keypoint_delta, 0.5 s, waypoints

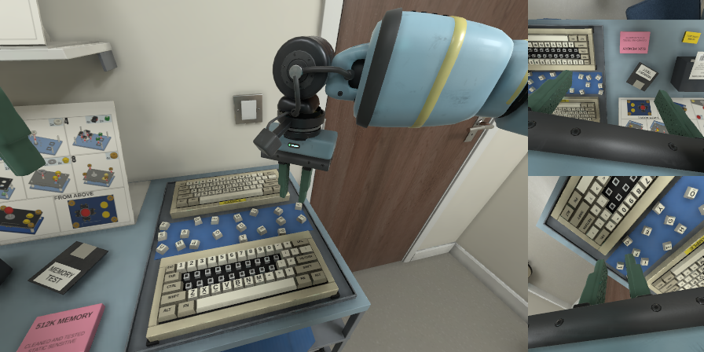R 55 248 304, 0 100 -1, -91 1 41, 25. L -262 88 153, 0 100 0, -100 0 0, 110. Camera 402, 0 57 82, 100 0 0

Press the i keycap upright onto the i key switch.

R483605598492499491505499512 L500500500
